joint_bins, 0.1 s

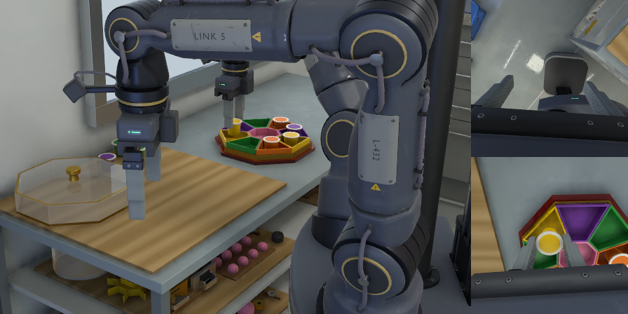R joints 35 26 -28 79 2 60 -33, 324 -616 72, 0 0 -100, -45 -90 -1, 40. L joints -23 6 -6 96 -19 84 20, 385 198 265, 0 0 -100, 0 -100 0, 110. Torso joints 508. Base. Camera 202 1103 705, 6 -92 -39, -100 -7 2

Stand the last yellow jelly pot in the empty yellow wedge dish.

128 130 128 128 127 126 127 83 128 128 128 128 128 128 128 255 128 128 128 128
